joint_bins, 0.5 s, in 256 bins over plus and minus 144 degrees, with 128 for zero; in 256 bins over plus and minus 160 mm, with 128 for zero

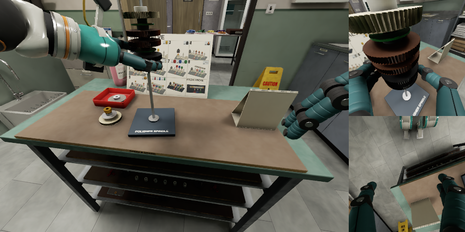R joints 98 56 -83 122 91 -79 -3, 370 -107 196, 0 0 -100, 0 100 0, 126, tips 0 -75 146, 12 74 147, -12 74 147. L joints 4 61 -11 140 12 -44 130, 452 253 216, 89 -27 -38, -34 -93 -13, 69, tips 0 29 146, 12 -59 147, -12 -54 147. Torso joints 467. Base. Camera 184 41 304, 70 38 -60, 47 -88 0

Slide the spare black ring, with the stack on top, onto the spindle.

128 128 128 128 128 128 128 255 128 128 128 128 128 128 128 128 128 127 127 127 127 127 129 127 109 128 128 128 128 128 128 128 128 128 128 128 128 128
